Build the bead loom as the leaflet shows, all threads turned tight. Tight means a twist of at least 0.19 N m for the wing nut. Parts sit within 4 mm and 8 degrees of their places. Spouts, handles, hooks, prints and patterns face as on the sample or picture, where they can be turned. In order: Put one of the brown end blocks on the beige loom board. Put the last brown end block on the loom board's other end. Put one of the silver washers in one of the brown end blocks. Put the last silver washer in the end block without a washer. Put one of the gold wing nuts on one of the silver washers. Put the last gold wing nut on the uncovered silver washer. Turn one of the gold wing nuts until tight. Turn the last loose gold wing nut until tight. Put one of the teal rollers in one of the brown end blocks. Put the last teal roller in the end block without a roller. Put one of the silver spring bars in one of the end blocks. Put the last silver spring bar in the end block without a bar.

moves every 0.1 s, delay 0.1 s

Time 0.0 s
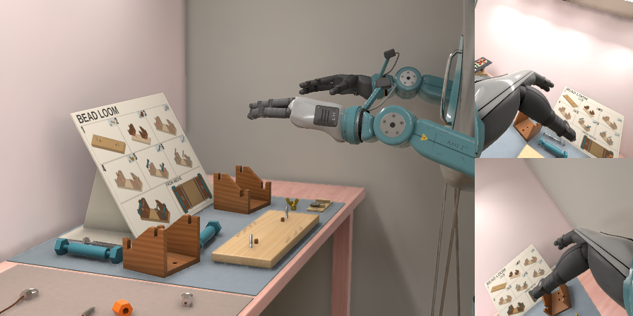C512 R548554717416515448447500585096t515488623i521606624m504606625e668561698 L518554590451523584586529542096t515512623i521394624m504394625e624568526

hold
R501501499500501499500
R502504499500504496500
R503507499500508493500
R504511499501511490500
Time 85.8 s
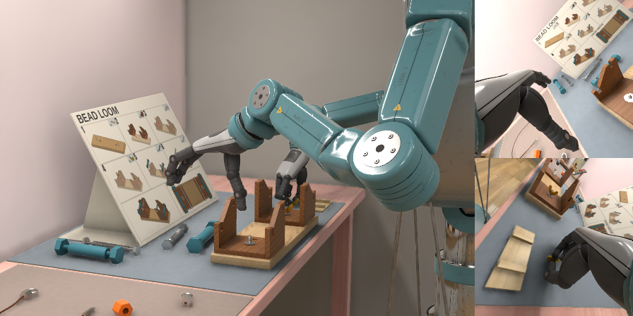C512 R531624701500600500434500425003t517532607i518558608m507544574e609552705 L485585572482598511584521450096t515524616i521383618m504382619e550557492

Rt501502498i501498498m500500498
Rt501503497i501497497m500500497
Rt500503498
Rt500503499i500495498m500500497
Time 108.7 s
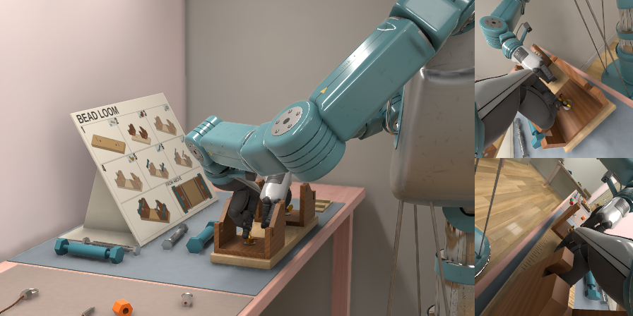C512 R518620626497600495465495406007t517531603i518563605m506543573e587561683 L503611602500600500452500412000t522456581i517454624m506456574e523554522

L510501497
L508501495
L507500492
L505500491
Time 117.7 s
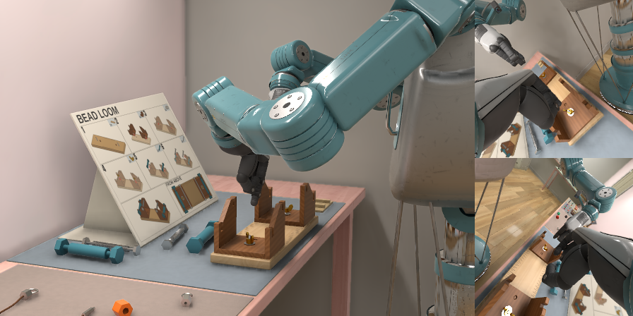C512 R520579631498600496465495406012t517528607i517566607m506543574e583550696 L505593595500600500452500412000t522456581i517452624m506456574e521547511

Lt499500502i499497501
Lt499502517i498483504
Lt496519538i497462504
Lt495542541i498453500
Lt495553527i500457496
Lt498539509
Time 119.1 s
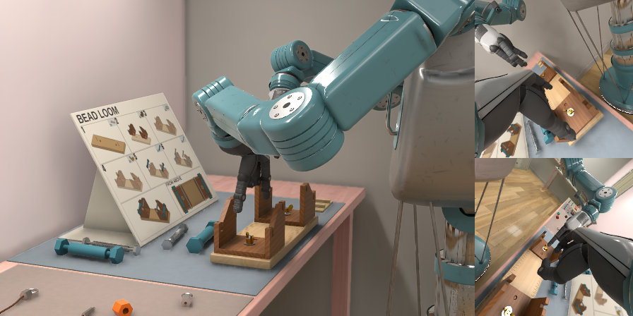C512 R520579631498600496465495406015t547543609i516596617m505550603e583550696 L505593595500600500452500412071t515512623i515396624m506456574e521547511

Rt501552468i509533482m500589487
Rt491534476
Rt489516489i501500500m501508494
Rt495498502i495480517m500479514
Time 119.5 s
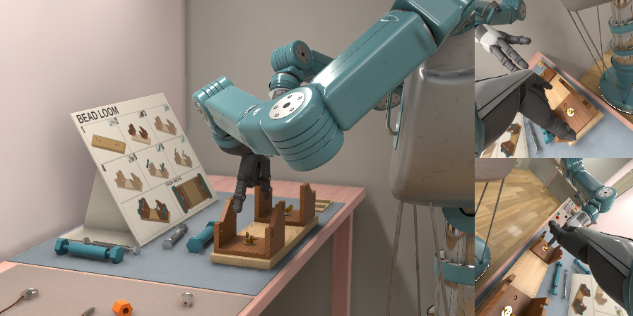C512 R520579631498600496465495406030t562601574i526641599m504651605e583550696 L505593595500600500452500412071t515512623i515396624m506456574e521547511

Rt494480513i491447529m499431519
Rt485465514i492420523m501402487
Rt473455506i496427509m502417458
Rt469459497i500454498m504457454
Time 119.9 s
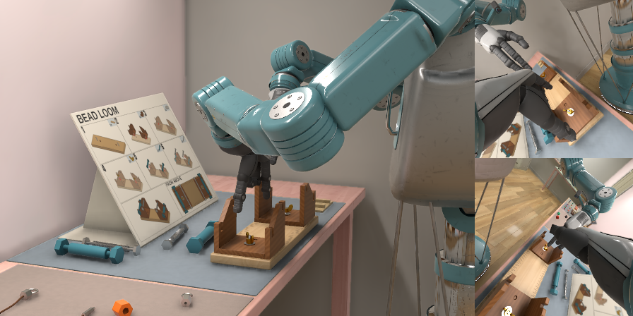C512 R520579631498600496465495406000t549580587i516581629m503567615e583550696 L505593595500600500452500412071t515512623i515396624m506456574e521547511

Rt478473495
Ri501494499m500497492
Rt496495497i500497499m500500495
Rt497497497 Lt500494502i500503501
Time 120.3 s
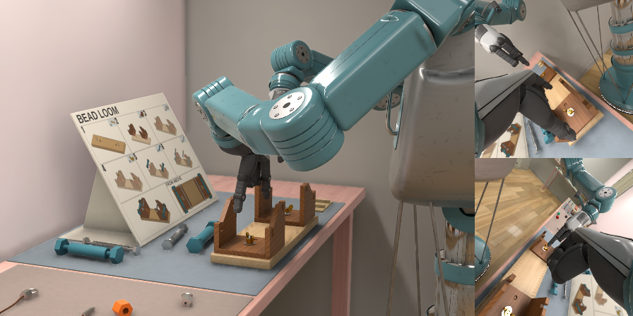C512 R520579631498600496465495406000t524547583i517550625m506543578e583550696 L505593595500600500452500412071t515512623i515396624m506456574e521547511

Ri500498500 L500495500t500487502i500508501
R500500501 L500488500t500484500i500513501
R500504506500499500500 L500481501t500487497
R501510512501497500500 L501477504t500490492
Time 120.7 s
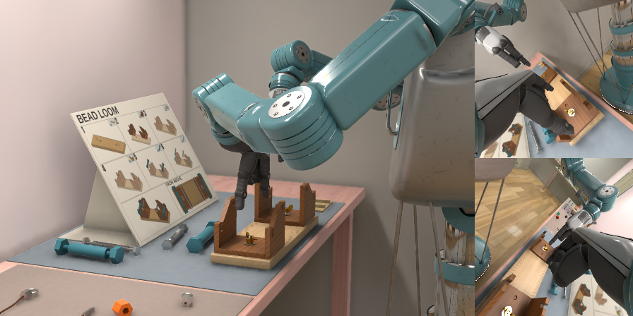C512 R520579631498600496465495406000t521544580i517548624m506544574e584550696 L505590595500600500452500412052t516499624i515407627m506456574e520546511

R501518521502495499500 L506489516501498500500t500489485i500506491
R502524529502494499500 L513508531502495499500t500490485i500511484
R502529533502493499500 L518522540502494499500t501489489i501511483
R502530533502493500500 L519527543502494499500t501488495i501509489
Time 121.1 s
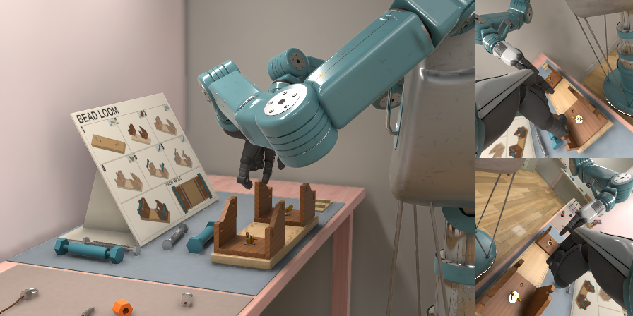C512 R521587640499600498472498404000t521544580i517548624m506544574e588549699 L509589603501600502456502410032t516485609i515419615m506456574e520549518

R501531524502495500500 L517529540502494499500t501492498i501510496
R501530513502497500500 L515530536502494499500i501510499
R500526505 L511531524502496500500t500499500i501505500
R500520501 L506532513t500501500i501504500
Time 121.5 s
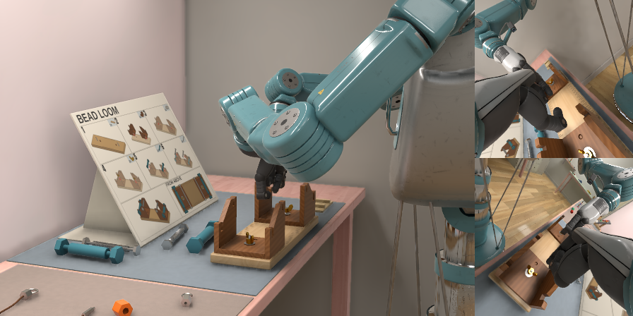C512 R522600649500600500479500402000t521544580i517548624m506544574e590551698 L516601619502600504464505407018t517476606i517431608m506456574e524556528

R500512500 L502530504t500501500i500502500
R500505500 L501524501t500498500
L500515500t501496500
L500506500t500498499i500503499
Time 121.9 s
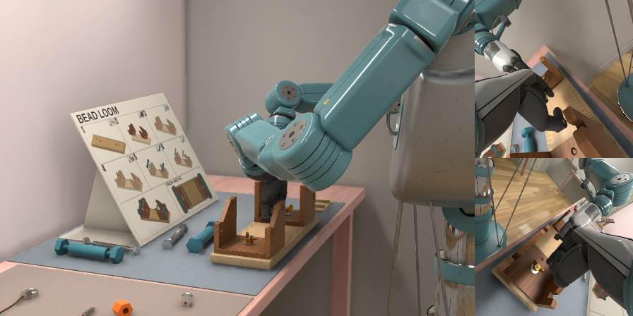C512 R521604649500600500479500402000t521544580i517548624m506544574e590552697 L517612621502600505464505407016t517476606i517433608m506456574e527559530

Lt501500500i500501500
Lt500500499i500502499
Lt500496499i501504498m500500498
Lt500498500i500499500m500500501
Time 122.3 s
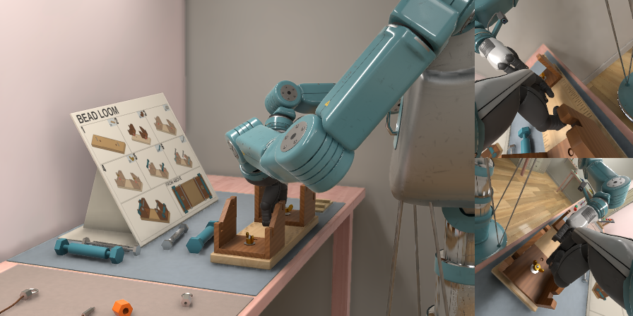C512 R521604649500600500479500402000t521544580i517548624m506544574e590552697 L517613621502600505464505407013t517474606i518435607m506457574e527559530

Lm500500501
Lt500501501m500500501
hold
hold
R500505499 L500507500
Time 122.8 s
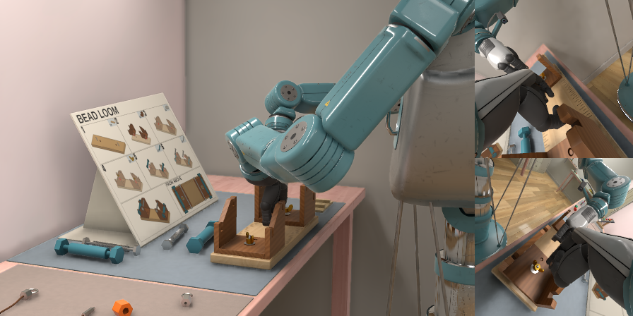C512 R521604649499600500479500402000t521544580i517548624m506544574e590552697 L517613621502600505464505407013t517473606i517433608m506457574e527559530

R501510498 L500514499
R501511498 L501517499
R500510499 L501515499
R500509499 L501512499
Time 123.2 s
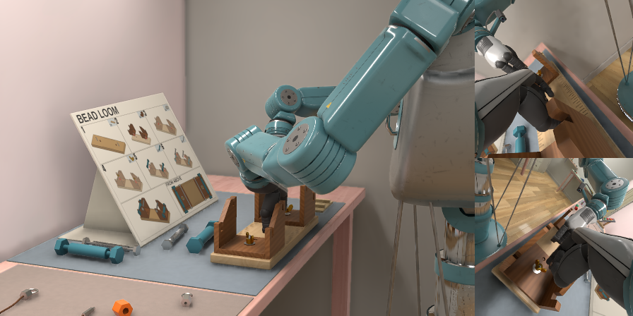C512 R522608649499600500479500402000t521544580i517548624m506544574e590553696 L517618621502600505464505407013t517473606i517433608m506457574e529561531

R500508500 L500510500
R498505503 L500510500
R495502506 L501512500
R494500509 L501512500
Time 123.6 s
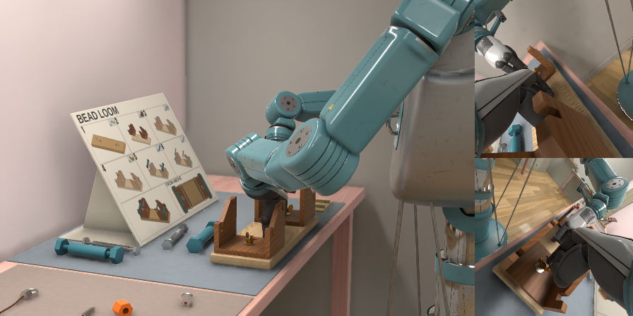C512 R522610649500600500479500402000t521544580i517548624m506544574e590554695 L517620621501600505465505407012t518472605i518433607m506457574e529561531

R495501510
R498501511 Lt499502504
R501501511i500498500 Lt500501503
R504501511i500498500 L501511499500500499500t500499502i500502500m500500498
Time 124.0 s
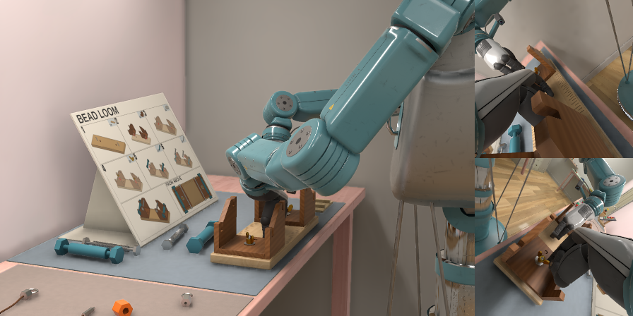C512 R520610653499600500479500402000t521544580i517549625m506544574e590553696 L517620621501600505465505407011t517471604i518434606m506457574e529561532

R506501510 Lt500497501i500504499m500500497
R508501508i500499500 Lm500500497
R509501504i500498499 L501511500i500502500m500500497
R510501500i500499500 Lt500500503i500500501m500500497
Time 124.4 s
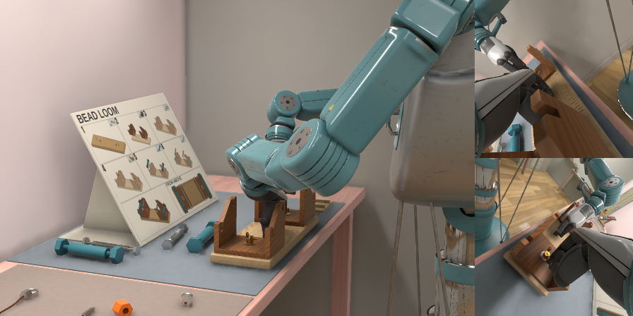C512 R523611656499600500479500402000t521544580i517550625m506544574e593553699 L517620621501600505465506406008t518469602i518437605m506457571e529561532

R510501499i500498499 Lt500501503m500500497
R509501496 Li500498502m500500497
R507501493 Lt500503503m500500499
R505501491i500501501 Lm500500501
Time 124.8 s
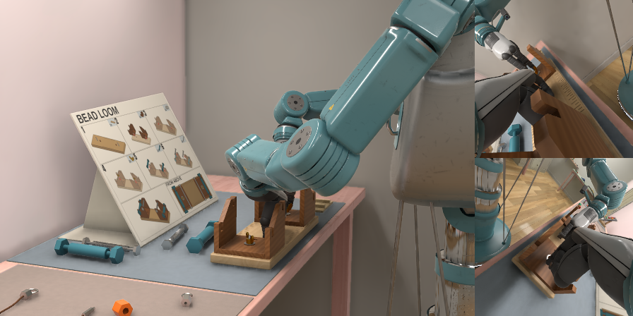C512 R527611655499600501479500402000t521544580i518545623m506544574e596553700 L517620621501600506465506407007t518469603i518437605m506457568e529561532

R503500490 Li499497502m500500502
R500500490 Lm500500503
R497500490i499503501 Lt500503504
R494501490i499505502 Lm500500502
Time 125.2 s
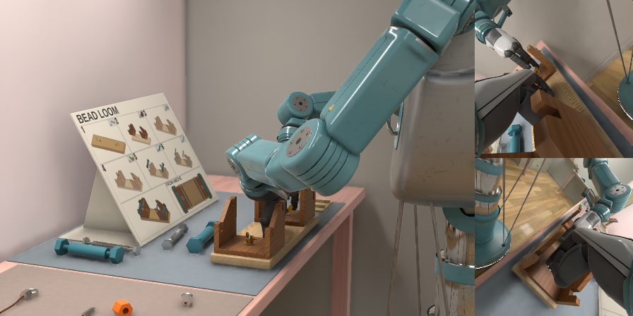C512 R528611651499600501478500402000t521544580i518545623m506544574e596554698 L517620621501600506465506407008t518469602i518437605m506457570e529561532

R492501492 Lm500500502
R490500495
R489500498
R488500500
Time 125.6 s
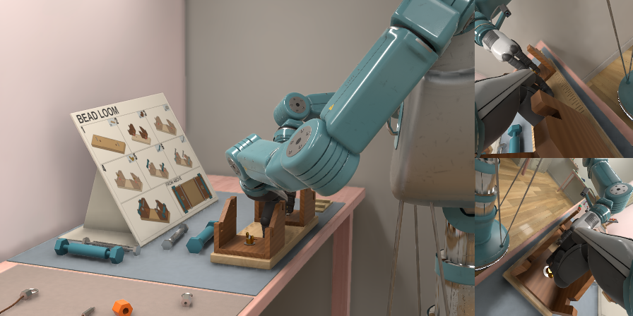C512 R525611648500600500479500402000t521544580i517548625m506544574e593555696 L517620621501600506465506407008t518470603i518437606m506457572e529561532

R489500503
R490500505 Lm500500501
R491500507
R493500509
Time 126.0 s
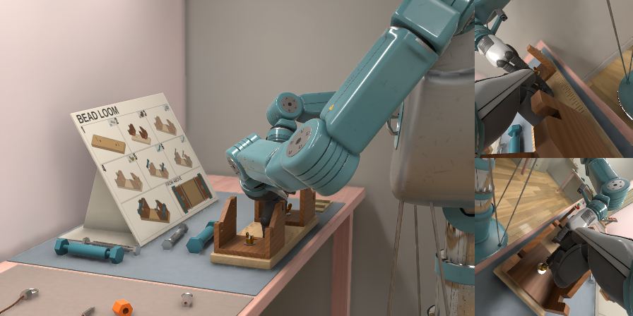C512 R522611649500600500479500402000t521544580i517549625m506544574e590554695 L517620621501600506465506407008t518470603i518436606m506457572e529561532

R495500511
R497501511i500499500
R500501511
R503501511
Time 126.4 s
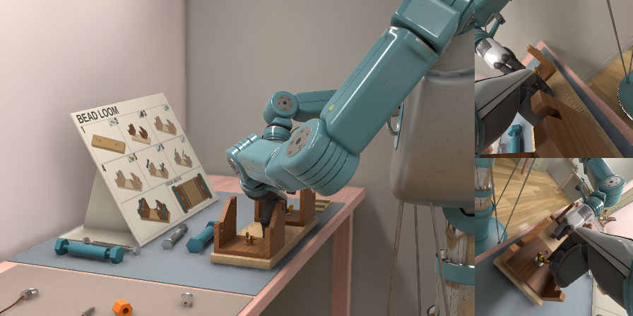C512 R520611653499600500479500402000t521544580i517550625m506544574e590553696 L517620621501600506465506407008t518470603i518436606m506457573e529561532

R505501510i500498499
R507501508
R510502505
R511501502i499500500
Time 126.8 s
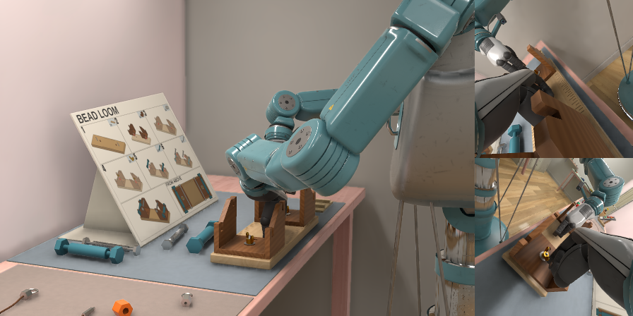C512 R523611656499600500478500402000t521544580i517550625m506544574e593553698 L517620621501600506465506407008t518470603i518436606m506457573e529561532

R510501499i500501500
R509502496
R508502493i500499500
R506501491i501495499
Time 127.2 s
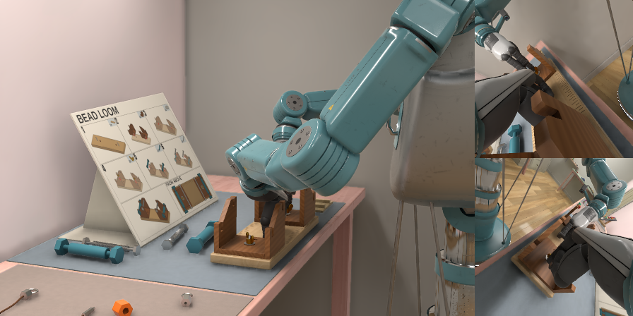C512 R527611655499600501478500402000t521544580i517550625m506544574e596553699 L517620621501600506465506407008t518470603i518436606m506457573e529561532

R504501490
R501501490i501495498e498500500
R498501490i500499499
R495500491
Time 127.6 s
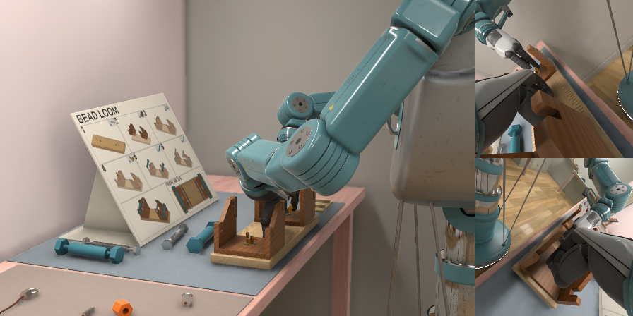C512 R528611651500600501479500402000t521544580i518543623m506544574e596554699 L517620621501600506465506407008t518470603i518436606m506457573e529561532

R493500491i500501500
R490500494i500501501
R489500497i499502501
R488500500
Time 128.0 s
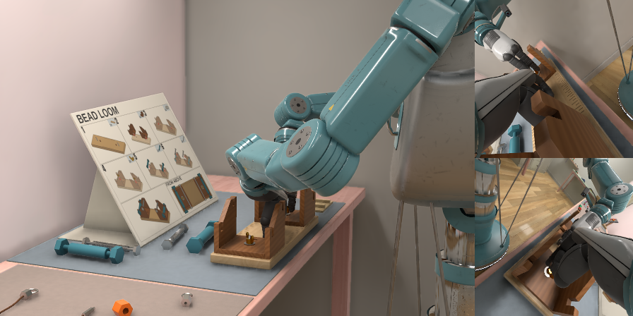C512 R526611648499600500479500402000t521544580i518544623m506544574e593554697 L517620621501600506465506407008t518470603i518436606m506457573e529561532

R489500502i499503500
R490500504i499502500
R490500507i499502500
R492500509i499503500
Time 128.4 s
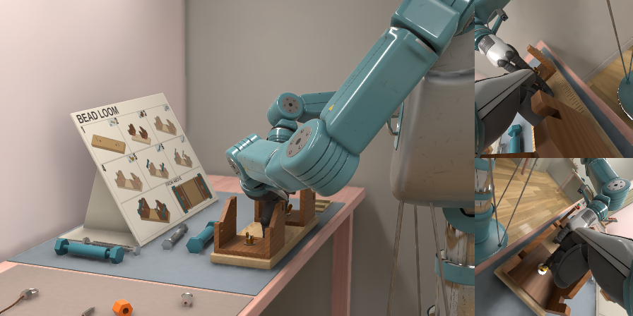C512 R522611648500600500479500402000t521543580i518544623m506544574e590554696 L517620621501600506465506407008t518470603i518436606m506457573e529561532

R494500510i499504501
R497501511i499504501
R499501512i499505501
R502501511i499505501
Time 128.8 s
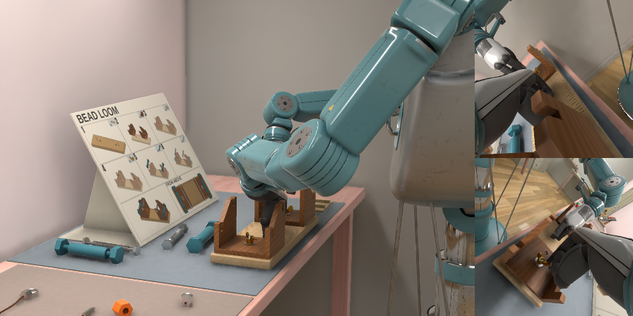C512 R520611652499600500479500402000t521544580i518546624m506544574e589553696 L517620621501600506465506407008t518470603i518436606m506457573e529561532

R504501510i499505501
R507502508i499506501
R508502506
R506502503i499505501
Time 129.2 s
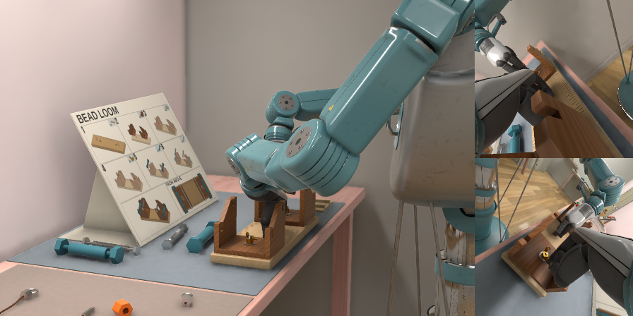C512 R522611656499600501478500402000t521544580i517549625m506544574e592553698 L517620621501600506465506407008t518470603i518436606m506457573e529561532

hold
hold
hold
R506501501
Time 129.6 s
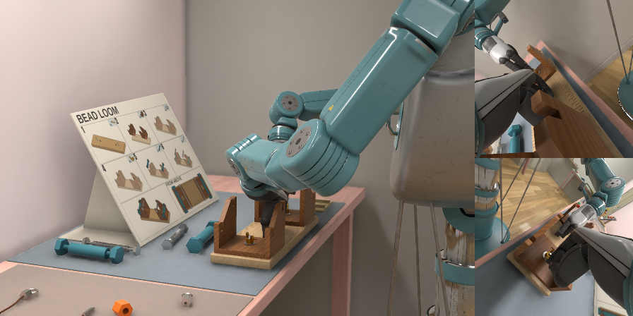C512 R524611656499600500479500402000t521544580i517549625m506544574e593553699 L517620621501600506465506407008t518470603i518436606m506457573e529561532

R512501500
R513502498i499503501
R510502494
R506501492i499503501
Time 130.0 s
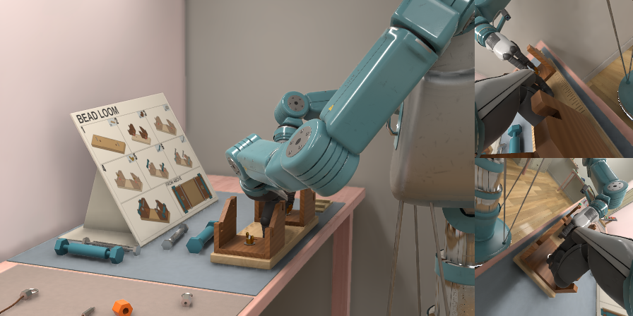C512 R528611656499600501478500402000t521544580i517549625m506544574e597553700 L517620621501600506465506407008t518470603i518436606m506457573e529561532

R504501490i499501500
R501501490i500499500
R499500489
R496500490
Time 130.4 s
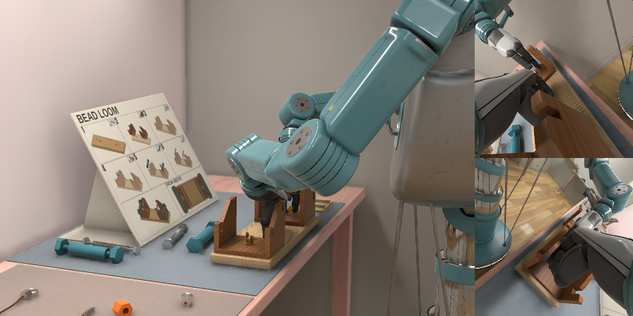C512 R530611651499600501479500402000t521544580i517550625m506544574e597554699 L517620621501600506465506407008t518470603i518436606m506457573e529561532

R493500491
R491501493i499500500
R489500495i500499500
R489500499
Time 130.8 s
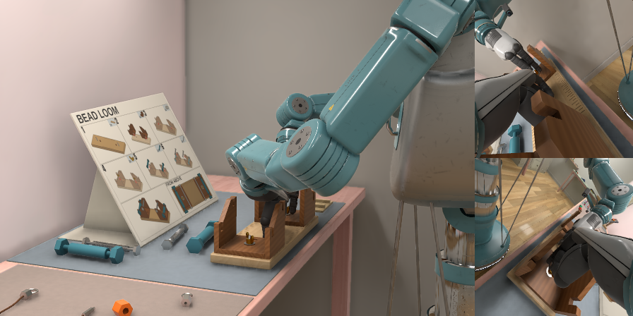C512 R527611648500600500479500402000t521544580i517549625m506544574e594555697 L517620621501600506465506407008t518470603i518436606m506457573e529561532

R488500502
R489500505
R491500507
R493500508
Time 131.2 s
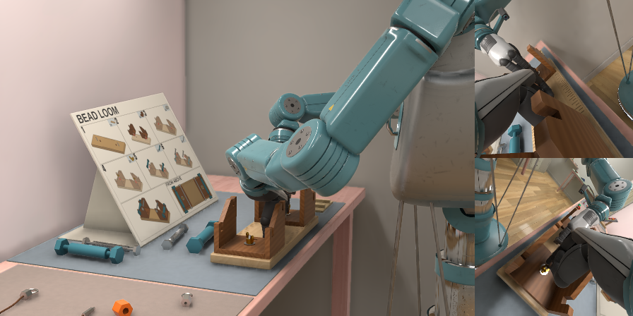C512 R523611649500600500479500402000t521544580i517548625m506544574e591554696 L517620621501600506465506407008t518470603i518436606m506457573e529561532

R494500509
R496501511
R498501512
R501501512i500498499
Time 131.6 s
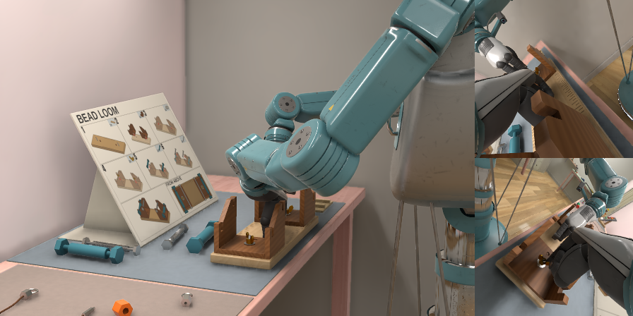C512 R521611652499600500479500402000t521544580i517550625m506544574e590553696 L517620621501600506465506407008t518470603i518436606m506457573e529561532

R504501511
R507502509
R509502506i501493498
R510501503i501494498
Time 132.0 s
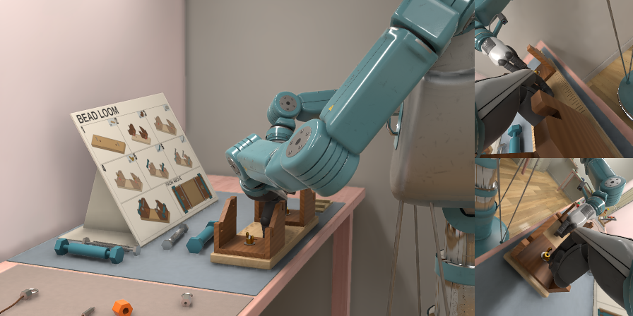C512 R523611656499600500478500402000t521544580i517550625m506544574e593553698 L517620621501600506465506407008t518470603i518436606m506457573e529561532

R511501500i501493498
R510501497i500497498
R508501494i500500499
R506501492i499503501
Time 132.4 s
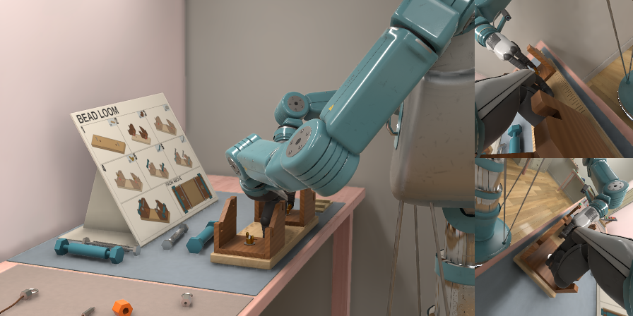C512 R528611655499600501478500402000t521544580i518543622m506544574e597553700 L517620621501600506465506407008t518470603i518436606m506457573e529561532

R505501491i499502501
R502501490i499503502
R499501490
R496501490i500502501
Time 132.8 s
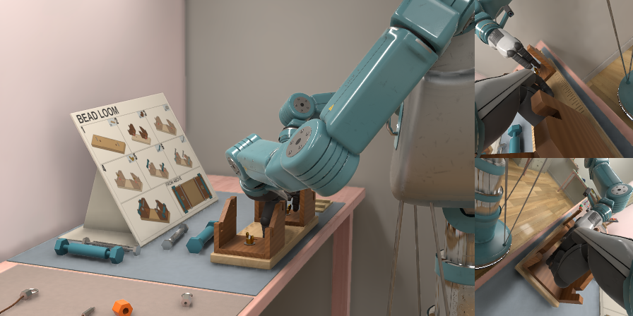C512 R530612651499600501479500402000t521544580i517546624m506544574e597554699 L517620621501600506465506407008t518470603i518436606m506457573e529561532

R494501491
R491500493
R490500496
R489500499
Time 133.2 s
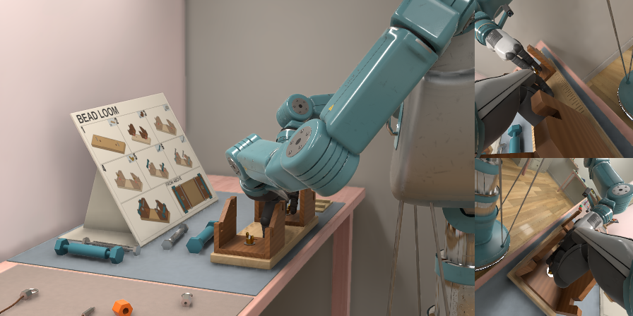C512 R527612648499600500479500402000t521544580i518547624m506544574e594555697 L517620621501600506465506407008t518470603i518436606m506457573e529561532

R489500501
R489500504
R491501507
R493501508
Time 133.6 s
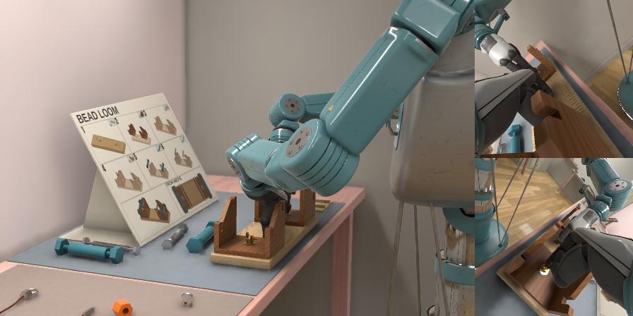C512 R523611649500600500479500402000t521544580i518547624m506544574e591555695 L517620621501600506465506407008t518470603i518436606m506457573e529561532

R494500509
R496500510
R499501511i500499500
R501501510i500498499
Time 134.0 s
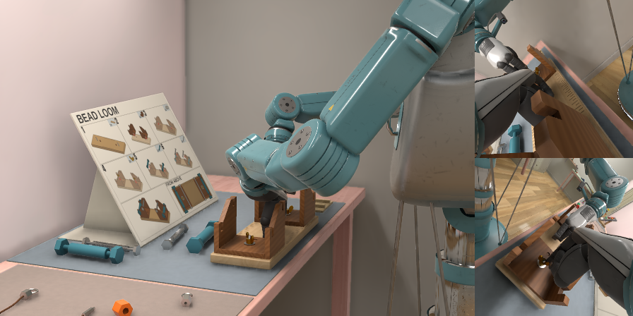C512 R521611651499600500479500402000t521544580i517550625m506544574e590554696 L517620621501600506465506407008t518470603i518436606m506457573e529561532

R503502509i500497499
R504502508
R505501507
R505501505i500499500
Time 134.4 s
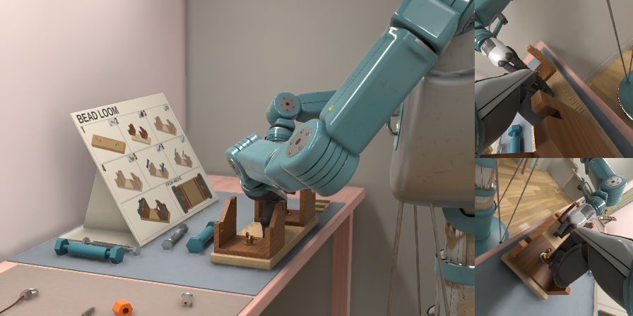C512 R522611655499600500479500402000t521544580i517548625m506544574e592553698 L517620621501600506465506407008t518470603i518436606m506457573e529561532

R505501504
R505501503
R504501502
R503502501i500497499
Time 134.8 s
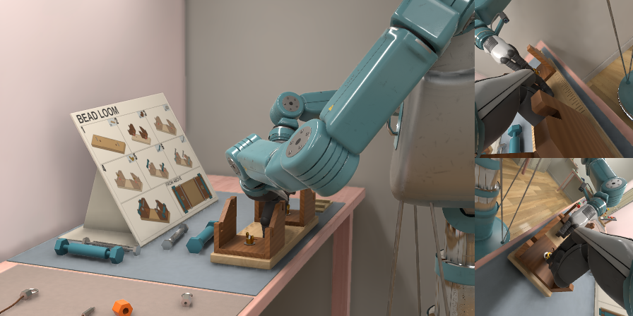C512 R524611656499600500478500402000t521544580i517549625m506544574e594553699 L517620621501600506465506407008t518470603i518436606m506457573e529561532

Ri500497499
Ri500497499
hold
hold
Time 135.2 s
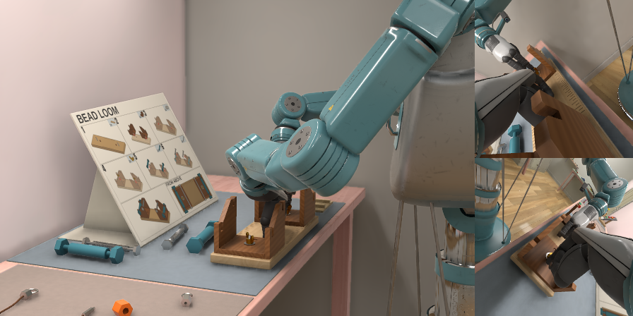C512 R525612656499600501479500402000t521544580i517546624m506544574e595553699 L517620621501600506465506407008t518470603i518436606m506457573e529561532

R503500500i499500500
R507500499
R508501497i499501500
R507501495
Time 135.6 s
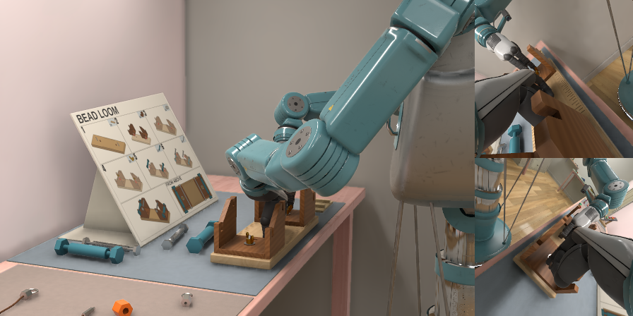C512 R527612656499600501479500402000t521544580i518546624m506544574e596553699 L517620621501600506465506407008t518470603i518436606m506457573e529561532

R505501493i499502501
R503501492i499502501
R500501491
R498501491i499504501
